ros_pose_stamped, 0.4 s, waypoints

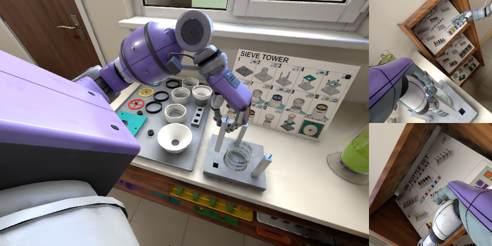R 264 -315 94, 98 21 0, 21 -98 0, 96, tips 15 -12 123, 21 106 124, 4 106 125, -13 107 122. L 397 191 222, 2 -1 -100, -29 96 -2, 11, tips 16 -33 125, 23 -60 126, 7 -59 126, -10 -43 56. Base. Head 50 46. Camera 149 61 499, 45 53 -72, 76 -65 0
right_pose: {position: {x: 0.2638, y: -0.3149, z: 0.0938}, orientation: {x: -0.704, y: -0.074, z: -0.703, w: 0.074}}
right_gripper: {position: 0.0960}
right_thumb: {thumb_x: 0.0149, thumb_y: -0.0121, thumb_z: 0.1231}
right_index: {index_x: 0.0211, index_y: 0.1057, index_z: 0.1242}
right_middle: {middle_x: 0.0040, middle_y: 0.1064, middle_z: 0.1253}
right_ring: {ring_x: -0.0125, ring_y: 0.1067, ring_z: 0.1216}
left_pose: {position: {x: 0.3974, y: 0.1912, z: 0.2217}, orientation: {x: -0.149, y: 0.989, z: -0.008, w: 0.007}}
left_gripper: {position: 0.0111}
left_thumb: {thumb_x: 0.0157, thumb_y: -0.0330, thumb_z: 0.1245}
left_index: {index_x: 0.0233, index_y: -0.0597, index_z: 0.1256}
left_middle: {middle_x: 0.0066, middle_y: -0.0586, middle_z: 0.1259}
left_ring: {ring_x: -0.0103, ring_y: -0.0429, ring_z: 0.0559}
base: {forward: 0.0000, left: 0.0000, turn_left: 0.000}
head: {pan: 0.869, tilt: 0.809}

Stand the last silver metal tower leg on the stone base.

right_pose: {position: {x: 0.2638, y: -0.3147, z: 0.0939}, orientation: {x: -0.704, y: -0.074, z: -0.703, w: 0.074}}
right_thumb: {thumb_x: 0.0149, thumb_y: -0.0120, thumb_z: 0.1231}
right_index: {index_x: 0.0211, index_y: 0.1056, index_z: 0.1242}
right_middle: {middle_x: 0.0039, middle_y: 0.1063, middle_z: 0.1253}
right_ring: {ring_x: -0.0126, ring_y: 0.1067, ring_z: 0.1216}
left_pose: {position: {x: 0.3885, y: 0.1773, z: 0.1689}, orientation: {x: -0.144, y: 0.990, z: -0.014, w: 0.005}}
left_gripper: {position: 0.0000}
left_thumb: {thumb_x: 0.0163, thumb_y: -0.0455, thumb_z: 0.1206}
left_index: {index_x: 0.0223, index_y: -0.0536, index_z: 0.1237}
left_middle: {middle_x: 0.0061, middle_y: -0.0516, middle_z: 0.1229}
left_ring: {ring_x: -0.0103, ring_y: -0.0430, ring_z: 0.0559}
